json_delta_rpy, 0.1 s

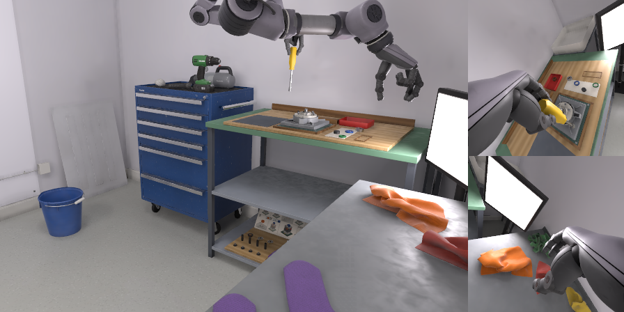R 380 -401 1120, 0 0 -100, 98 -17 0, 57, tips 15 11 124, 24 83 126, 5 83 125, -11 40 66, -27 37 60. L 321 360 1218, 0 0 -100, -98 -17 0, 21, tips 15 -25 124, 22 -61 125, 5 -62 125, -12 -43 55, -28 -40 51. Base. Camera -189 -1333 1243, 14 95 -29, 99 -14 1

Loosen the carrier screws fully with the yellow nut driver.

{"left": {"position": {"x": 13.9, "y": 12.5, "z": -4.9}, "rotation": {"roll": -0.1, "pitch": -0.2, "yaw": -1.1}, "grip": 0.06}}
